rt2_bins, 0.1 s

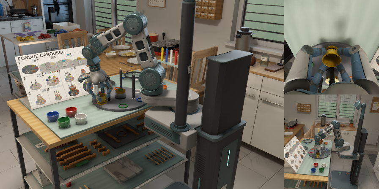R 455 243 73, -1 -17 -98, 69 -71 12, 51, tips 0 -35 157, 35 0 157, 0 35 158, -35 0 157. Base. Camera -762 990 673, 70 -60 -39, -65 -76 1

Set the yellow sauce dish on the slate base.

0 128 128 126 128 129 128 198 128 128 128 128 128 128 128 128 128 128 128 128 128 128 128
